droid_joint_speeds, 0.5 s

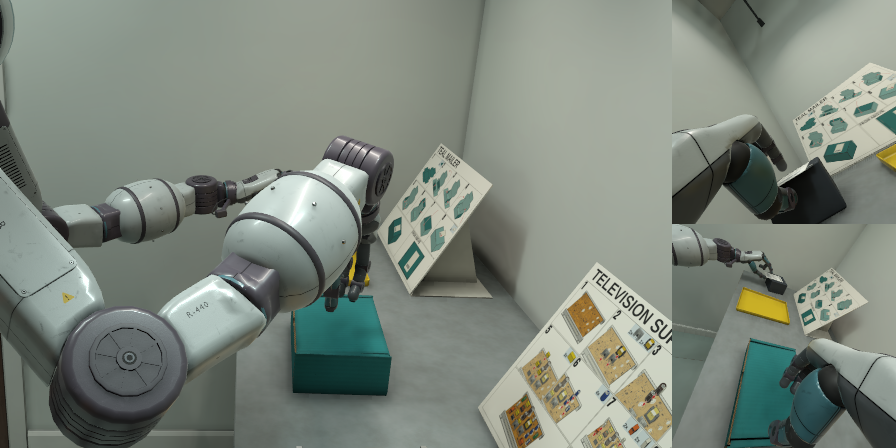R joints 55 34 -41 104 63 -82 -9, 654 -84 979, -11 -6 -99, 54 83 -11, 52, tips 21 22 153, 30 94 155, 6 95 154. L joints 22 21 30 76 101 -28 -85, 743 644 902, 83 6 -56, -56 -4 -83, 16, tips 22 -32 153, 23 -83 155, 8 -54 93. Torso joints 543. Base. Camera 344 -1080 1439, 27 91 -31, 96 -26 8

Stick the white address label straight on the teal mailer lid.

[-0.01, 0.00, 0.00, 0.00, 0.00, 0.01, -0.01, 0.56, 0.000, 0.000, 0.000, 0.000, 0.000, 0.000, 0.000, 0.000, 0.000, 0.00, 0.00, 0.00, 0.00, 0.00, 0.00, 0.00, 0.94, 0.000, -0.014, 0.000, 0.001, 0.013, 0.000, 0.000, 0.000, 0.000, 0.000, 0.000, 0.000, 0.000]
